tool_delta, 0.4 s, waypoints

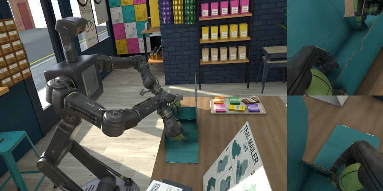R 127 668 963, 53 82 22, -7 30 -95, 0, tips 15 37 123, 18 48 121, 6 45 62, -11 43 56, -22 41 51. L 85 639 1173, 21 97 -14, -73 25 63, 46, tips 16 -15 124, 21 -75 125, 4 -78 125, -12 -78 122, -28 -76 110. Base. Camera 1523, -5 40 92, 99 12 0

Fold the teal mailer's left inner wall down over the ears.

R493503508500498500500t504531485i503481490m500500501r500500500l500500500 L497505503495502502514t499508500i500491500m500494500r499494500l499491500 B500500500
